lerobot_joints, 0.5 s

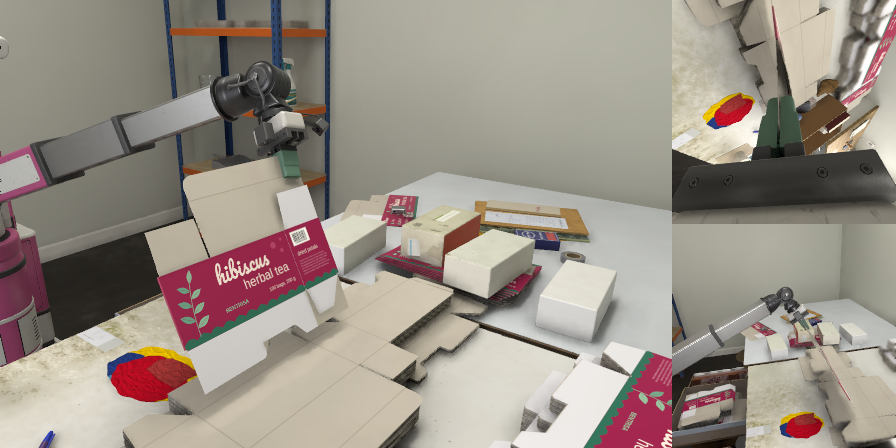R joints -16 109 231 229 -21 -84 -71, 935 218 336, 48 -24 -84, 86 -3 51, 0. Camera 1577 -505 581, -56 76 -34, 80 59 1
{"j1.pos": -16.1, "j2.pos": 109.4, "j3.pos": 231.4, "j4.pos": 228.6, "j5.pos": -21.3, "j6.pos": -84.4, "j7.pos": -70.9, "grip.pos": 0}

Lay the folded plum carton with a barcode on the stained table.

{"j1.pos": -21.4, "j2.pos": 110.7, "j3.pos": 196.5, "j4.pos": 193.8, "j5.pos": -21.4, "j6.pos": -85.2, "j7.pos": -72.2, "grip.pos": 0}
